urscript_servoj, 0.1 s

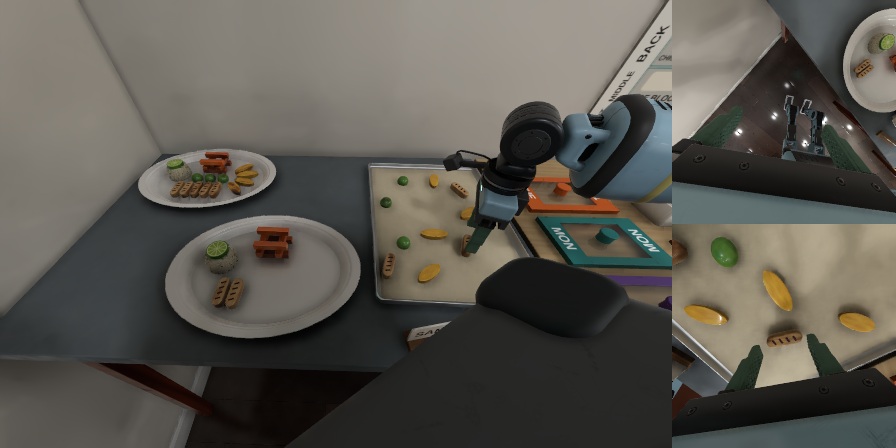R joints 104 97 -76 128 92 -89 -4, 333 -456 48, 0 0 -100, 57 -82 0, 62. L joints 150 53 -80 111 125 -115 68, 374 256 310, -1 0 -100, 0 -100 0, 110. Torso joints 397. Base. Head -32 45. Camera 186 -43 423, 60 -37 -71, -53 -85 0
servoj([1.8112, 1.7016, -1.3235, 2.2315, 1.5992, -1.5589, -0.0736]) # right
rq_move(110) # right
servoj([2.6262, 0.9238, -1.3924, 1.9453, 2.1817, -2.0000, 1.1944]) # left
rq_move(0) # left
set_torso([0.397])
set_base([0.000, 0.000, 0.0000])
set_head([-0.5567, 0.7917])

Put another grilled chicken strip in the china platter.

servoj([1.7809, 1.7008, -1.3487, 2.2322, 1.5690, -1.5134, -0.0672]) # right
set_head([-0.5547, 0.7929])
